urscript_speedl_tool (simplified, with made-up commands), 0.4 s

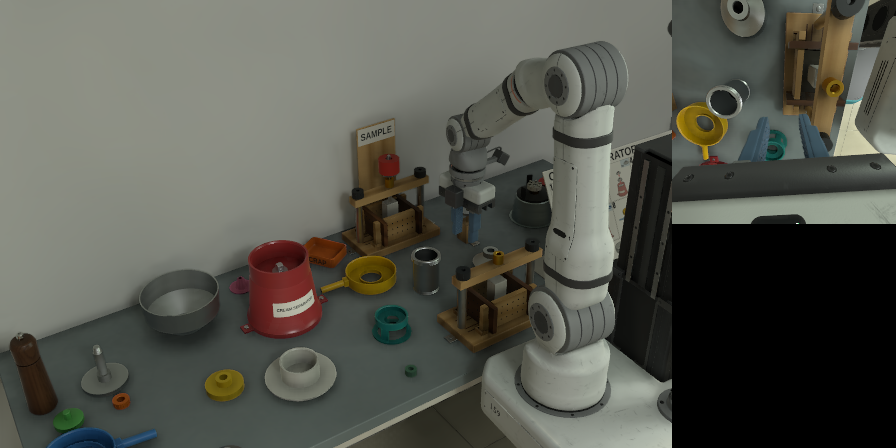R 212 864 1367, 0 100 0, 60 0 -80, 34. Base. Camera 1065, -3 52 85, 100 6 0

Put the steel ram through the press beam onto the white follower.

speedl(in_tool([0.176, -0.151, 0.023, 0.00, 0.00, -0.66]), a=5)
rq_move(176)
set_base([0.000, 0.000, 0.000])
